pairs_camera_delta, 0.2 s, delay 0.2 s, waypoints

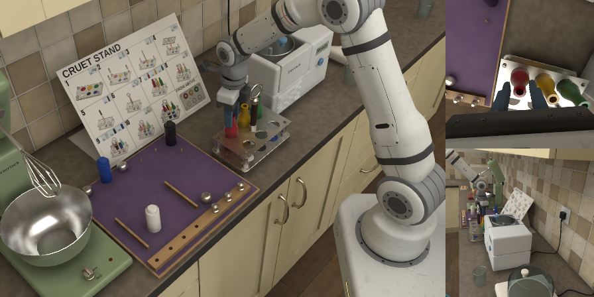R 24 -83 1344, -2 71 70, 39 -64 66, 32. Base. Camera 1011, 1 -71 -70

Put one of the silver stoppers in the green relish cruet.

position x=+0 y=-7 z=-35 rotation rx=+0.0 ry=+0.6 rz=-0.5 | base forward=-1 left=+0 turn_left=+0.0
